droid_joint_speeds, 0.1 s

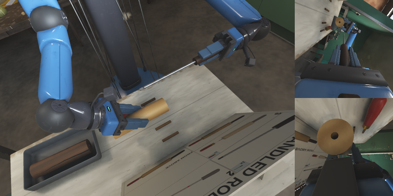R joints 15 13 76 48 -93 78, 533 -169 92, 14 73 -66, -99 9 -11, 45. L joints 13 22 44 82 -106 168, 498 96 136, -8 -100 -1, 24 -2 97, 26. Torso joints 759. Base. Camera 779 -218 541, -53 19 -83, 53 84 -14

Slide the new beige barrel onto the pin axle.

[0.50, -0.36, 0.65, 0.12, -0.36, -0.33, 0.63, 0.00, -0.01, 0.02, 0.00, 0.00, 0.01, 1.00, 0.000, 0.000, 0.000, 0.00]
